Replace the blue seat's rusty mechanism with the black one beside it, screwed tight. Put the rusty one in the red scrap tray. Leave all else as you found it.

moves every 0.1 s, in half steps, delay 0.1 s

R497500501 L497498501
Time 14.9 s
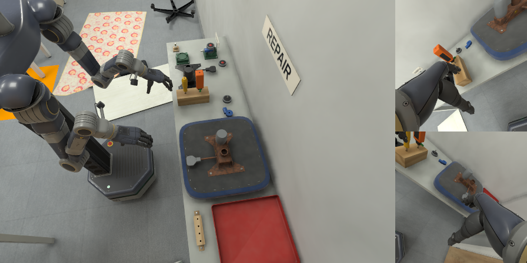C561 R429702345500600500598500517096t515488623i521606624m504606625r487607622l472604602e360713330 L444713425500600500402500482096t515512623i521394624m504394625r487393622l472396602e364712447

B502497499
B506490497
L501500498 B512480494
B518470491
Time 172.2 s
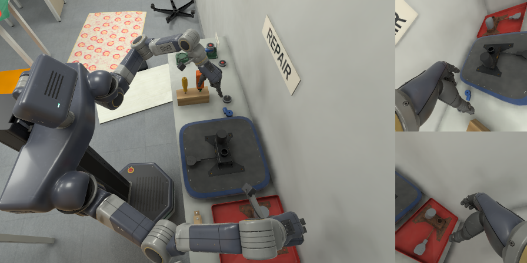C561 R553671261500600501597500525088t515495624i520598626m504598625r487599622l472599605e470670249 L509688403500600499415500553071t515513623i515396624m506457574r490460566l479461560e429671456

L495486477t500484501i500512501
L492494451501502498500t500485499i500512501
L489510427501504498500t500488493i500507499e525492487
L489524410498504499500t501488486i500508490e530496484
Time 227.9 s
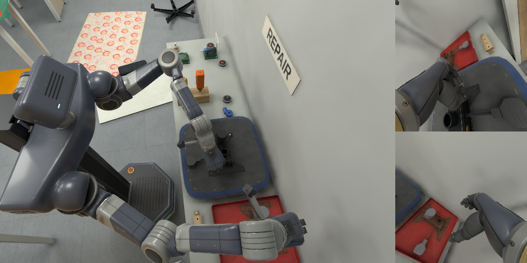C561 R553671260500600501597500525088t515495624i520598626m504598625r487599622l472599605e470670249 L511728324504600499464502593001t518466606i519444607m507457569r490459562l478460556e466666418

L501524503488506530500
L501534503488506530500
L501540503490506524500e508552482
L499540504493504515500
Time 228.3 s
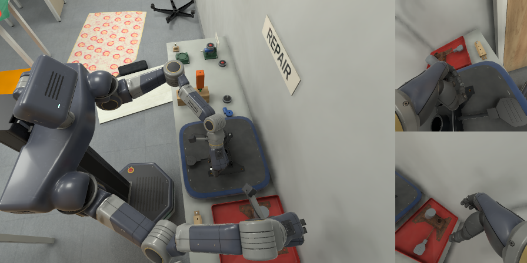C561 R553671260500600501597500525088t515495624i520598626m504598625r487599622l472599605e470670249 L511734324481598491468503595001t518466606i519444607m507457569r490459562l478460556e468679415

L497528501498502508500
L497516501
L497508501
L499506502
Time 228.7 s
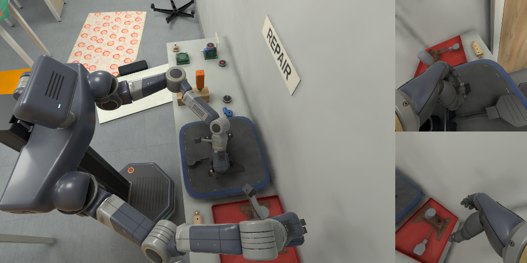C561 R553671260500600501597500525088t515495624i520598626m504598625r487599622l472599605e470670249 L510740324475596489469503595001t518466606i519444607m507457569r490459562l478460556e468683414

hold
L497500501
hold
hold
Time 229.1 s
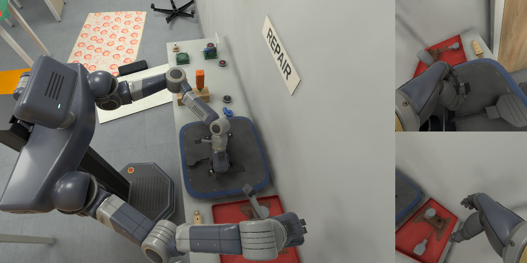C561 R553671260500600501597500525088t515495624i520598626m504598625r487599622l472599605e470670249 L510741324475596489469503595001t518466606i519444607m507457569r490459562l478460556e468683414

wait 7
L496502499499500504500
L494506498498500508500
L496508499498500506500
L498506499
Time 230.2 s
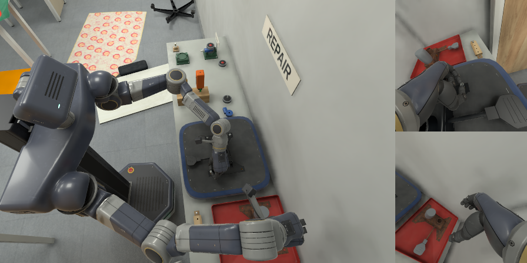C561 R553671260500600501597500525088t515495624i520598626m504598625r487599622l472599605e470670249 L510742324472595488469502595001t518466606i519444607m507457569r490459562l478460556e469685413

L497506501
L497506501t499498499
L497506501
L497504501
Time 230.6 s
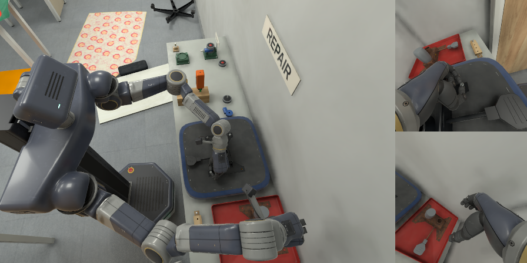C561 R553671260500600501597500525088t515495624i520598626m504598625r487599622l472599605e470670249 L510744323472595488469503595000t517465606i519444607m507457569r490459562l478460556e468686413

L497502501
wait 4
L497500501
hold
L499502502
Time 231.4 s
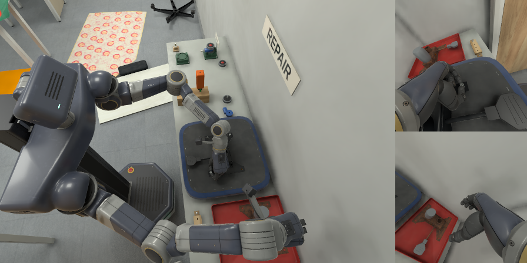C561 R553671260500600501597500525088t515495624i520598626m504598625r487599622l472599605e470670249 L510744323472595488469503595000t516465606i519444607m507457569r490459562l478460556e468686413

L499502502
L497502501
L496502501
hold
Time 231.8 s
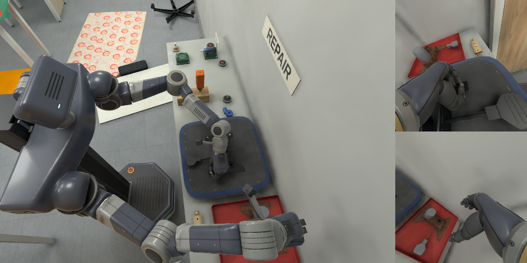C561 R553671260500600501597500525088t515495624i520598626m504598625r487599622l472599605e470670249 L510745324472595488469503595000t516465606i519444607m507457569r490459562l478460556e468687413

hold
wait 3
L499502502
L499504502
L497504501
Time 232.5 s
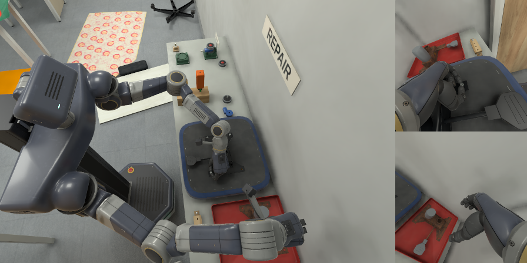C561 R553671260500600501597500525088t515495624i520598626m504598625r487599622l472599605e470670249 L510746324472595488469502595000t516465606i519444607m507457569r490459562l478460556e468687413

hold
L497502501
hold
hold
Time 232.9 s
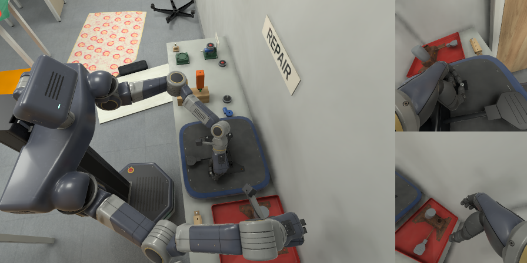C561 R553671260500600501597500525088t515495624i520598626m504598625r487599622l472599605e470670249 L510746324472595488469502595000t517465606i519443608m507457569r490459562l478460556e468688413

Lt501499500i500502499
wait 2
Li500501500
Lt499500500i500501500
Lt500502500i500498500
Lt500504501i500497500
L497500501t500505501i499496500
Lt500505501i499493500m500500501r500500501l500500501
Lm500500503r500500502l500500502
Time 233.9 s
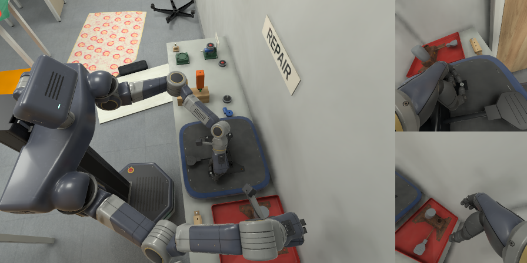C561 R553671260500600501597500525088t515495624i520598626m504598625r487599622l472599605e470670249 L510746324472595488469503595006t517469606i518440608m507457569r490459562l478460556e468688413

Lt501503500m499500504l500501503
L497500501m499500504r500500502
Lt501502500r500500502
L497490501l501500501
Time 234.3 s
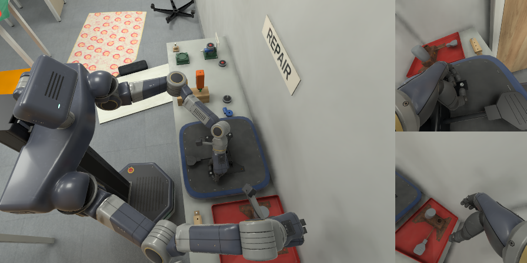C561 R553671260500600501597500525088t515495624i520598626m504598625r487599622l472599605e470670249 L510747324472595488469502595011t517472606i518435608m506457573r490460564l478461559e468688413

L497476501e503484499
L497466497500498500500t500499500r500500501e502476501
L496466492501496498500
L493472477501492496500
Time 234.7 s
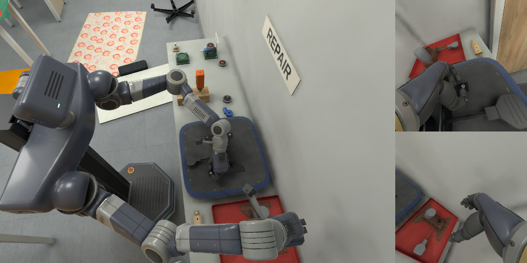C561 R553671260500600501597500525088t515495624i520598626m504598625r487599622l472599605e470670249 L510741323472595488468502595011t518472606i518435608m506457574r490460566l479461559e469683413

L487478448502486492500
Re501496503 L482490423506482489500e516460457
L481500408506480489500e521456433
L480506399506480489500e517456421
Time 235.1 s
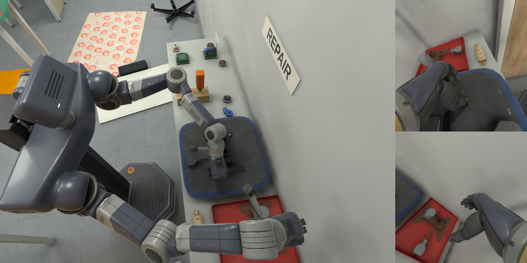C561 R553671261500600500597500525088t515495624i520598626m504598625r487599622l472599605e470670249 L508738310479597489458501591011t518471606i518435608m506457574r490460566l479461560e472675405

L478510399506480489500e513458406
L478512399506480489500e505460397
L480512399504480489500e498466388
L478514399504480489500e487474383
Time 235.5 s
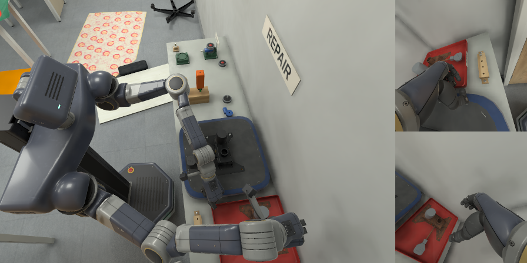C561 R553671260500600501597500525088t515495624i520598626m504598625r487599622l472599605e470670249 L504741287488599491445501583011t518471606i518435608m506457574r490460566l479461560e473666382

L478514399506480489500e477486375
L481514402506480489500e467498378
L482520404504480487500e459516384
L482526419504480489500e461538406
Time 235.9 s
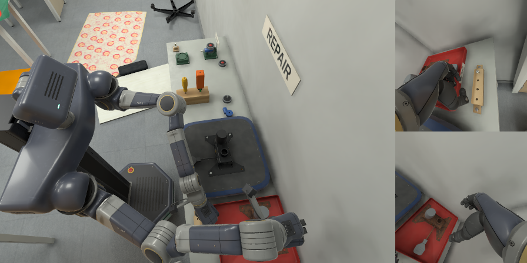C561 R553671260500600501597500525088t515495624i520598626m504598625r487599622l472599605e470670249 L500745264497600493433503575011t518471606i518435608m506457574r490460566l479461560e466665355

L486528443505482491500e465546430
L493528470504488493500
L495520488501494496500
L499512497
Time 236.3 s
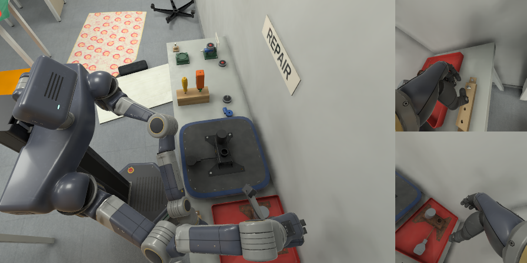C561 R553671260500600501597500525088t515495624i520598626m504598625r487599622l472599605e470670249 L498751253503600497426505567011t518471606i518435608m506457574r490460566l479461560e461672344

L497508501501498498500
L497504501
hold
L497500503
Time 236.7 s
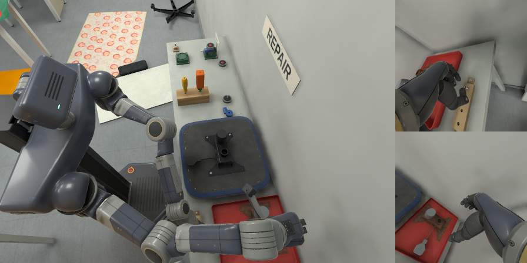C561 R553671260500600501597500525088t515495624i520598626m504598625r487599622l472599605e470670249 L498752252504600497425505566011t518471606i518435608m506457574r490460566l479461560e460673343

hold
hold
hold
L499508504498500499500
L499518504
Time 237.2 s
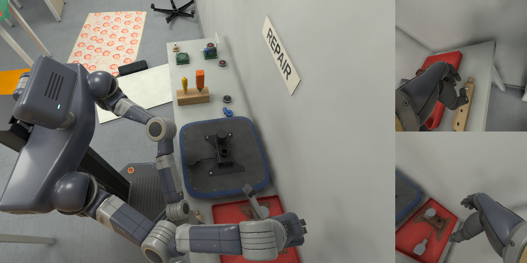C561 R553671260500600501597500525088t515495624i520598626m504598625r487599622l472599605e470670249 L498753252504600497425505566011t518471606i518435608m506457574r490460566l479461560e460673344

Re501500503 L499522504e501526503
L499516502e500526500
L499514504e500522500
L496512501e497516501
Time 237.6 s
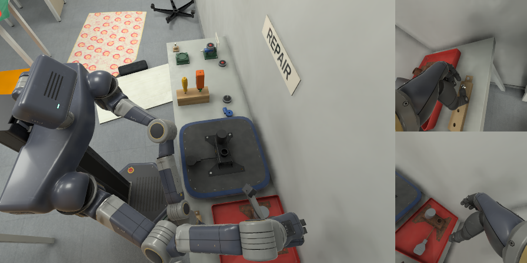C561 R553671260500600501597500525088t515495624i520598626m504598625r487599622l472599605e470670249 L498757253504600496425505566011t518471606i518435608m506457574r490460566l479461560e460678344

Le497508497
L497502503
hold
hold
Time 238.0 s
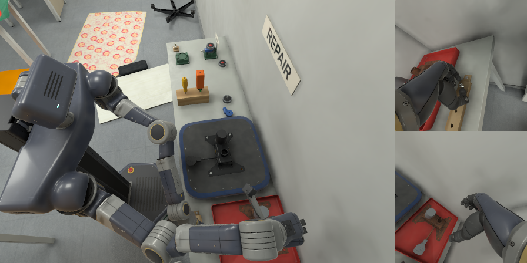C561 R553671260500600501597500525088t515495624i520598626m504598625r487599622l472599605e470670249 L498759253504600496425505566011t518471606i518435608m506457574r490460566l479461560e460679344

hold
L497496501t500495500i501505500
hold
Li501505500
Li500505500
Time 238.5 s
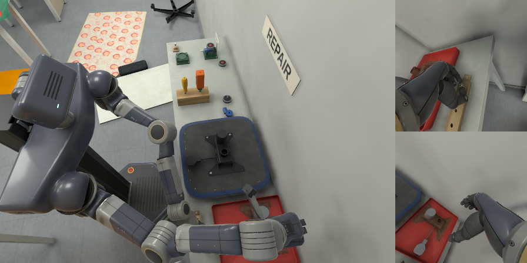C561 R553671260500600501597500525088t515495624i520598626m504598625r487599622l472599605e470670249 L498759253504600496425505566004t518467606i519439608m506457574r490460566l479461560e460678344

Lt500499500i500505500
Lt500499500i500505500
Lt500497500i501505500
Lt500500499i500501499
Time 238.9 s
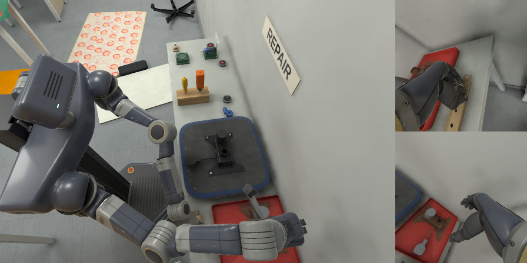C561 R553671260500600501597500525088t515495624i520598626m504598625r487599622l472599605e470670249 L498759253504600496425506566001t518466607i519444609m506457574r490460566l479461560e460678344

Lt500500499i500501498m500500498r500500498l500500498
Lm500500497r500500497
Lt500497499i500503499l500500497
Lm500500498r500500497
